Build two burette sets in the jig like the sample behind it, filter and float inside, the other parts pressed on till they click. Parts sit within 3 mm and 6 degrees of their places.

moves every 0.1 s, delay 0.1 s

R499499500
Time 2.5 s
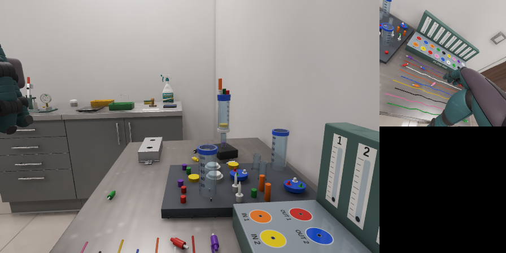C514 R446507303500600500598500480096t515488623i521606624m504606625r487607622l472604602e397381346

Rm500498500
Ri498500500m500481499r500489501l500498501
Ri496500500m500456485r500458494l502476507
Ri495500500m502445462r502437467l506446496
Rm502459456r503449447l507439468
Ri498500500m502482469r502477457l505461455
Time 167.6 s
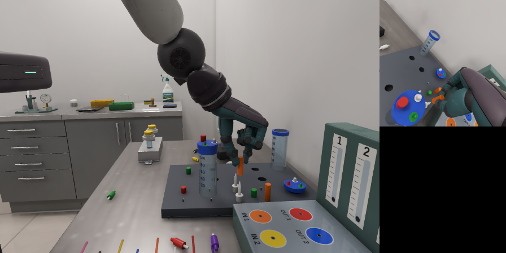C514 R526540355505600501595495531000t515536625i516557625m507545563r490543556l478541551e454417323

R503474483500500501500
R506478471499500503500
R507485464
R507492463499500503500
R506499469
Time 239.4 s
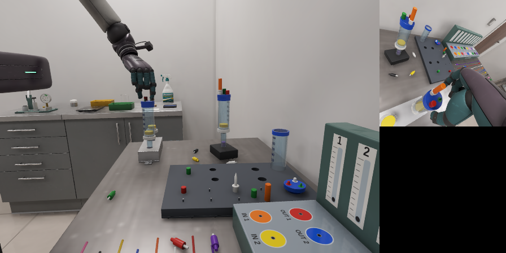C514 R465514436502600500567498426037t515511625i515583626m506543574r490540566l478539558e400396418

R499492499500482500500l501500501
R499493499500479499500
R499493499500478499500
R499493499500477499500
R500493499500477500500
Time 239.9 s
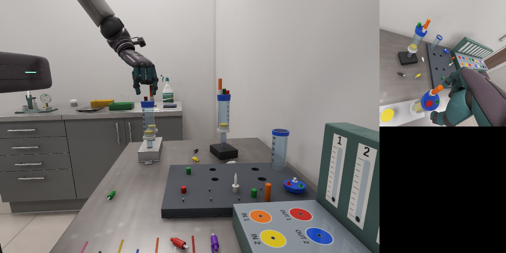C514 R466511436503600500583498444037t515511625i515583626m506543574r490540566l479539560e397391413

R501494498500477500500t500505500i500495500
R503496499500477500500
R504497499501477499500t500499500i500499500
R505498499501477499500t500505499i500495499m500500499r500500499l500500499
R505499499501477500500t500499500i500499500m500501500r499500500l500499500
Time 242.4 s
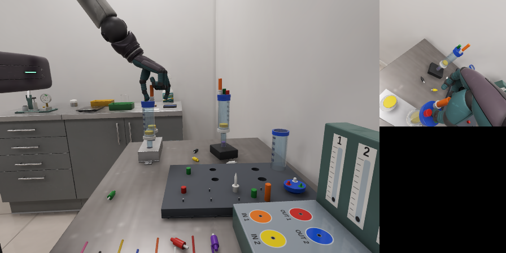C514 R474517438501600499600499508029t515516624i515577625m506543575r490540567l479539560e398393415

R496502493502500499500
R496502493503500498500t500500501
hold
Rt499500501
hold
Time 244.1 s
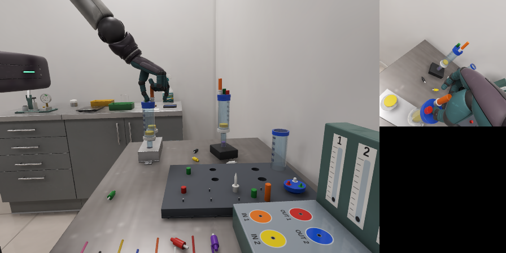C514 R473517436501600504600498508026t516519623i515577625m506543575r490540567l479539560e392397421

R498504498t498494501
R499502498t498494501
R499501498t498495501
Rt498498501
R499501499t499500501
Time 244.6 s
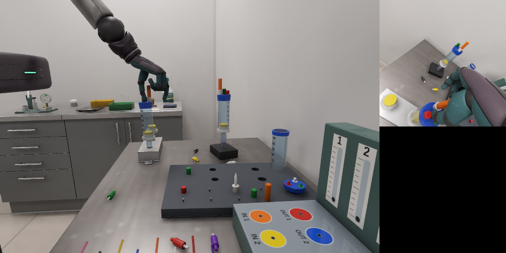C514 R473517436501600503600498508033t514513624i515577625m506543575r490540567l479539560e392396419

Rt499501501
Rt500502500
Rt500503500
Rt500503500
Rt500503500
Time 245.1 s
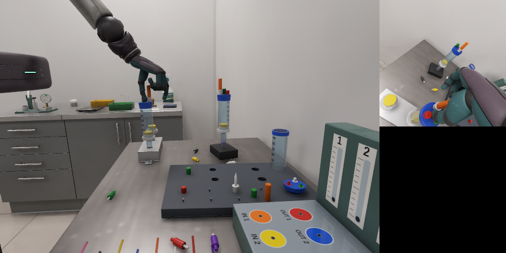C514 R473517436502600503600498508031t514514625i515577625m506543575r490540567l479539560e391396420

hold
R500501499
R500500499t501502499
R500499499
R499497499
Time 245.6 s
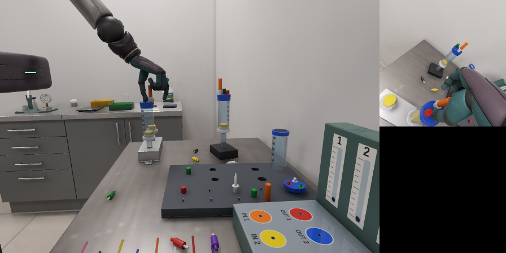C514 R473517436502600503600498508028t515517624i515577625m506543575r490540567l479539560e391396420

R499494500
R499491499t500499500e510487485
R500490499500500500500e514484481
R500489499t500499500e513484480
Rt500499500
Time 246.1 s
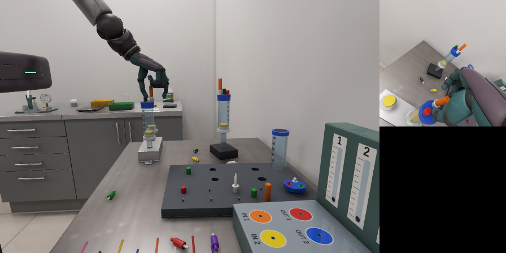C514 R473514436502600502600497508028t515517624i515577625m506543575r490540567l479539560e393393417

R499495499
hold
hold
hold
R500491499
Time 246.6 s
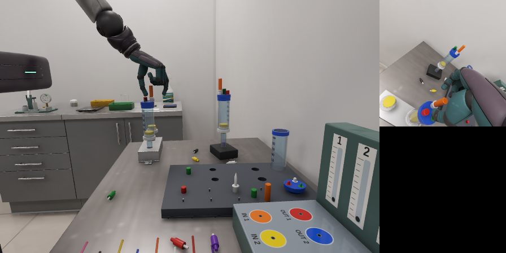C514 R473513436502600502600497508029t515516624i515577625m506543575r490540567l479539560e395391413

R500481499
R500468499500501500500
R500459498500503500500
R501458495500505500500
R502465491500506500500
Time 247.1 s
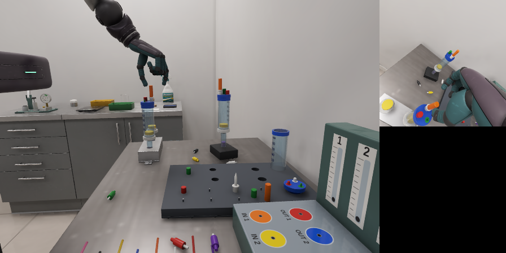C514 R474503436503600502600497506029t515516624i515577625m506543575r490540567l479539560e398384402

R507481483499508500500
R512499475499510500500
R517518466499513500500
R521533458500515500500
R523542454500517500500
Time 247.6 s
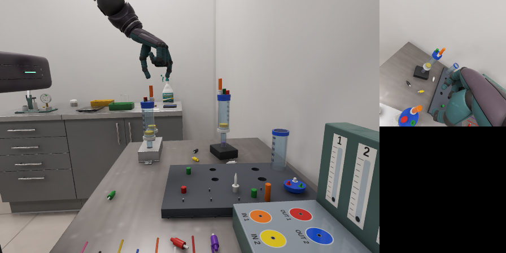C514 R478500428503600501600497493029t515516624i515577625m506543575r490540567l479539560e400380395

R524547453499518499500t500506500i500495500
R524550453499519499500t500512500i500489500
R523551454499519499500t500502500i500497500
R523552455499519499500t500505499i500495499m500500498r500500499l500500499
R522554456499519499500t500502500i500496500m500500499
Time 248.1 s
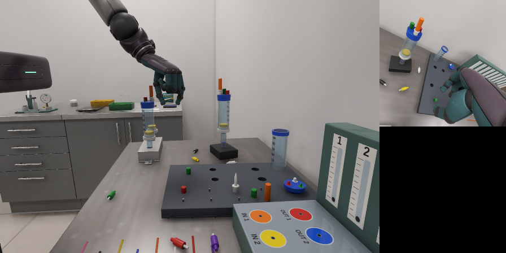C514 R488519410503600500595497468019t515523624i515571625m507543575r490540567l479539560e408394414

R521555457499519499500t500503500i500497500
R520557460499518499500t500502501i500497501l501500500
R517558465499518499500t500501500i500499500
R514559471499517499500t501507498i501492498m500500499r500500499l500500499e538557511
R509555480500515499500t500503499i500497499m500500501r500501500l500500501
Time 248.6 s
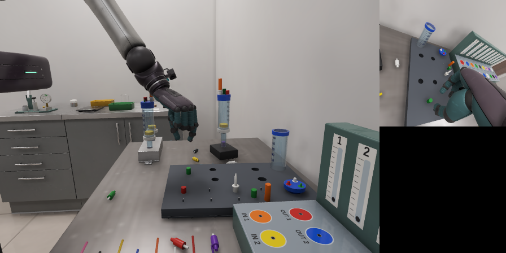C514 R497542394504600497583496445013t515527624i515566625m507543574r490540566l479539559e422418428

R504549488500513499500t500507499i501493499m500500499r500500499l500500499
R501538494t500510498i501490497m500500497r500500497l501500497
R499528497t499497501i499503501m500500501r500500501l500500501
R499517499l500500502
Rr500500502l500500502
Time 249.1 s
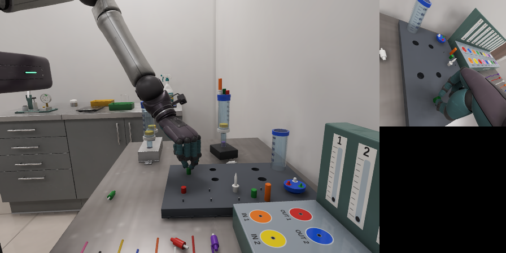C514 R499559390504600497575495434003t515533623i516560624m507543573r490540565l479539558e431435430

Rt500497501
R499500499500500500500
Ri500501500
hold
R499499500t501504499i501497499
Rt501509498i501492498m500500498r500500498l500500498
R499498500t500505500i500497500m499500500r500500501l501500500
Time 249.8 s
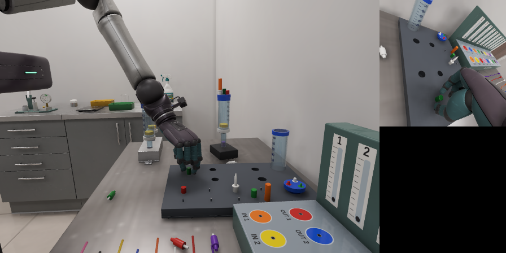C514 R499561390504600496575495434010t515529624i515564625m507543575r490540566l479539560e431438431

Ri500499501r500500501l500500501
Rt500497501i500503501l500500501
Rt501505499i501495499m500500499r500500499l500500499
Rt501512496i501488496m500500497r500500497l501500497
Rt500504500i500497500m501500500r499500500l501500500
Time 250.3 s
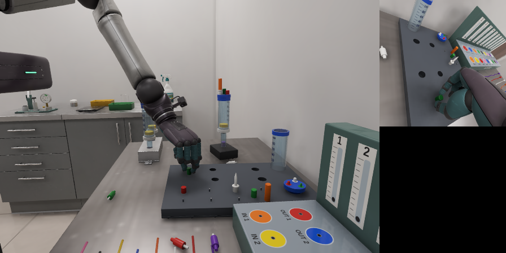C514 R500561390504600496575495434004t515533624i516561625m506543574r490540566l479539559e431437431

Rt500501500m500500501r500500501l500500501
Rt501507498i501494498m500500499r500501499l500500499
Rt501513495i502487495m500500497r500500497
Rt501513495i502487495r500500497l501500497
R499495499t501514495i502487495m500500497r500500497l501501497
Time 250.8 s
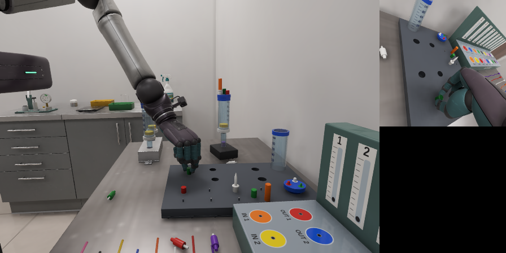C514 R499561390504600496575495434000t515536624i516558625m506543572r490540564l479539557e431437431

R498487499m500500497r500500497
R497473501500499500500m500500497r500500497l500500498
R496460503500498500500m500500497r500500497l500500498
R493447507500497500500e488444481
R489440511500497500500i502487495m500500497r500501498l500501498e483435475
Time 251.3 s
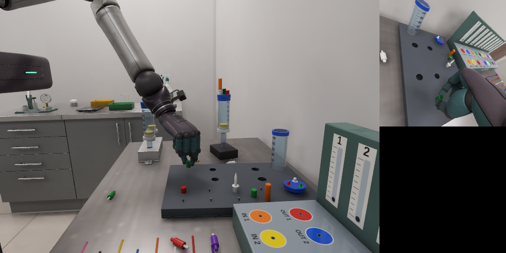C514 R499556390504600496575495434000t515536623i516558625m506544568r490540560l479540554e430430429

R484436517500497500500
R480436522500496500500m500500497r500501498
R476438526500496500500
R473441530500496500500m500501498r499501499l500501499
R470445534500496500500
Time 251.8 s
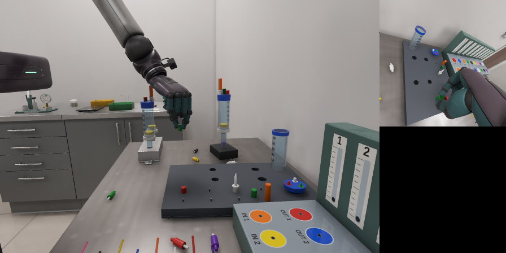C514 R493529398504600497578494438000t515536623i516558625m507544564r490541557l478541552e420405418

R468448537500496501500
R465452540500496501500r500502499
R463456542500496501500
R462461544500496500500
R461466546500496500500
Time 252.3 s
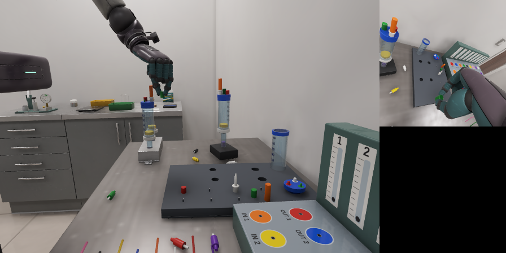C514 R480509413504600497582495443000t515536623i516558625m507545563r490543556l478542551e405388406

R463475543500496500500
R466485539
R474495531500498500500
R482505521
R489509511
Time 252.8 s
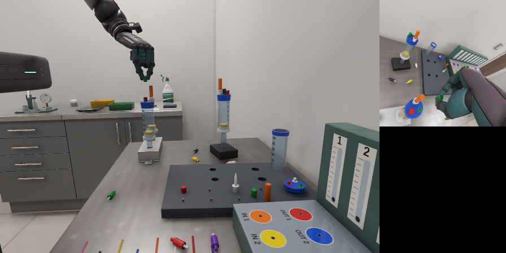C514 R466499429505600497584494447000t515536623i516558625m507545563r490543556l478542551e396383402

R494507505501499501500
hold
hold
R500500498500500500500
hold
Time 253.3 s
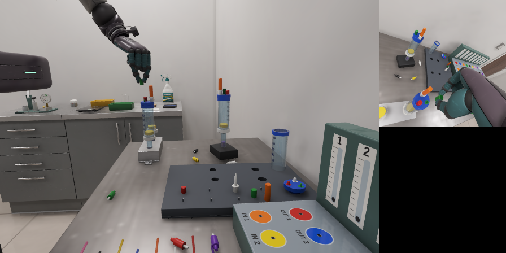C514 R463502433504600497585495447000t515536623i516558625m507545563r490543556l478542551e396385404

hold
R502503499
R503508499500500499500
R503516499501500499500
R502522499501500498500e506512516
R500525499
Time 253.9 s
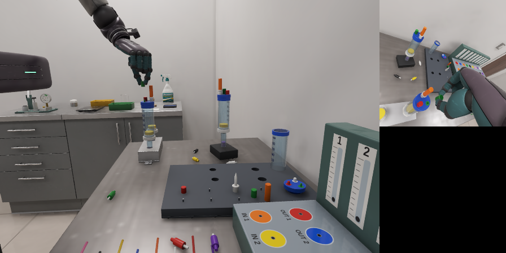C514 R464504432505600497585495447000t515536623i516558625m507545563r490543556l478542551e397386406

R499524499
R499519498
R499514499
R499511498
R499509499
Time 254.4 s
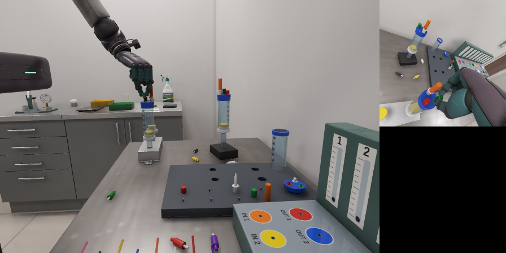C514 R465513432506600498585494447000t515536623i516558625m507545563r490543556l478542551e398391412

hold
R500503499
hold
hold
hold
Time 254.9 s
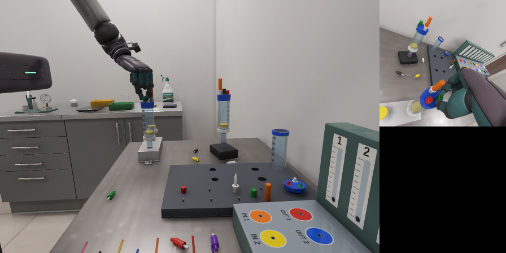C514 R465515432506600498585494447000t515536623i516558625m507545563r490543556l478542551e399392414

Rt501510497i502490497
Rt500503499i500496499
Rt500499500i500501500
Rt500497500i500503500
Rt500496500i500504500
Rt500497500
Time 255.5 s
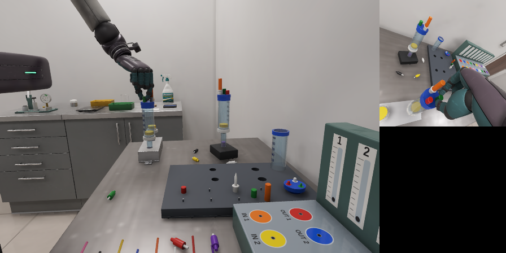C514 R465515432506600498585494447003t515534624i516560625m507545563r490543556l478542551e399392414

Rt500497500m500499503r500498502l500499502
Rt500497500i499502500m500500504r500499504l500499503
R499499499m500498506r500498507l501498506
R499495499m500500507
R499491499t500493501i500507501m500500504r500500504l500500503
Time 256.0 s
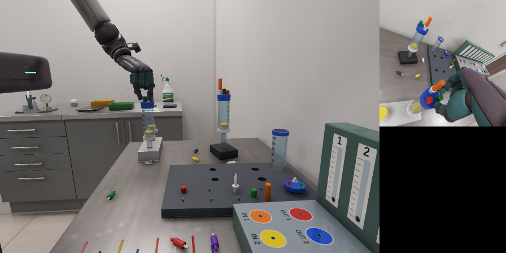C514 R465515432506600498585494447009t515530624i515564625m507544567r490542560l478540554e399392414

R501488498501500500500t500487501i500513501m499501504r500500502l500500502
R504487496502500500500i500511500r500500502l500500502
R509487492504500500500m500500502
R513488488505500501500m500500502r500500501
R515491486506500502500r500499501
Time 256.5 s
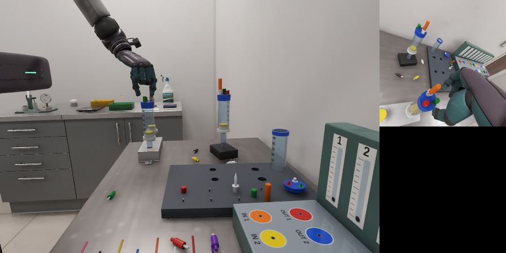C514 R466511432506600500585495447028t515517625i515577625m506544573r490541565l478540559e398389410

R515495487506500502500
R512500489
R508503492
R504503496
hold
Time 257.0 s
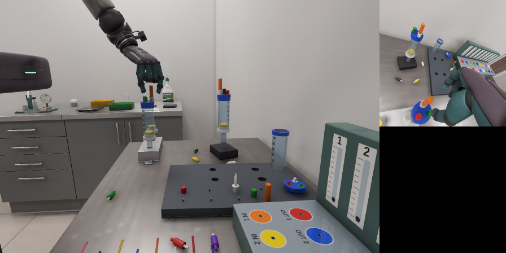C514 R471510428504600506585500447029t515516625i515577625m506544574r490540566l478540559e402387406

hold
hold
R500502498501500500500
R500504498
R500506497501500500500
R499507498
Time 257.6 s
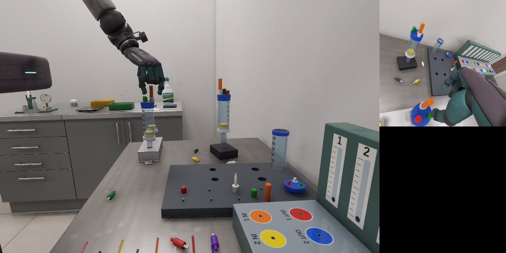C514 R472511427504600507585501447029t515516625i515577625m506544574r490540566l478540559e402388407

R497505500
R495502501
Rt501499500
hold
hold
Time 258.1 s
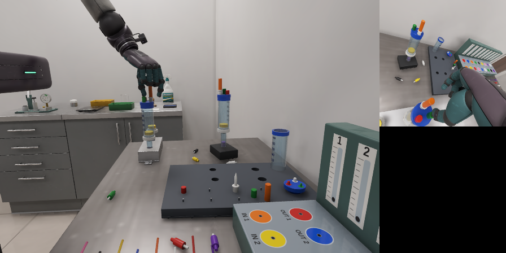C514 R471512427503600507585501447029t514517624i515577625m506544574r490540566l478540559e402388408

Rt501499500
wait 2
R499504500
R499508500
R499511500
R500513500
R500514500t502500501
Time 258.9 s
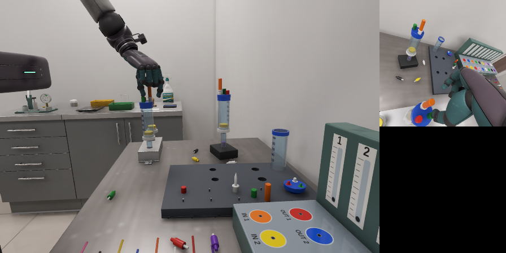C514 R471513428503600508585502447030t514515624i515577625m506544574r490540566l478540559e402389408

R500512500t502501501
R499508499
R499505499t503501501
R499502499
R499500499t503501501
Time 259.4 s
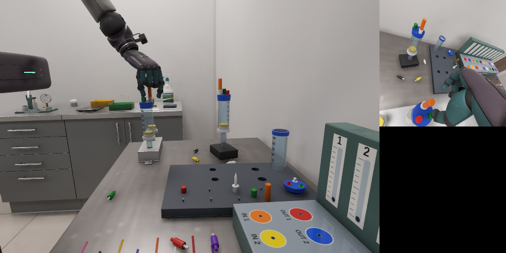C514 R471513428502600509585503447030t514516624i515577625m506544574r490540566l478540559e403388408

R499500499
R499500499
Rt502500501
hold
hold
